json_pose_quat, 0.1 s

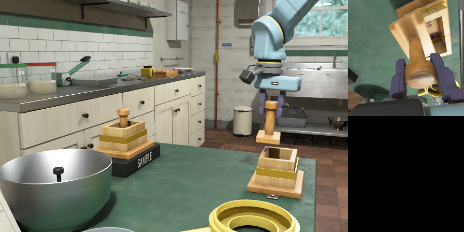R 463 -47 177, 5 2 -100, -98 17 -4, 32. Camera 337 821 320, 39 -90 -18, -92 -40 0
{"arm": {"position": [0.463, -0.047, 0.177], "rotation": [0.023, -0.643, 0.766, -0.007], "gripper": 0.032}}

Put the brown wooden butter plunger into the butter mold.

{"arm": {"position": [0.443, -0.017, 0.175], "rotation": [0.026, -0.621, 0.783, -0.004], "gripper": 0.000}}
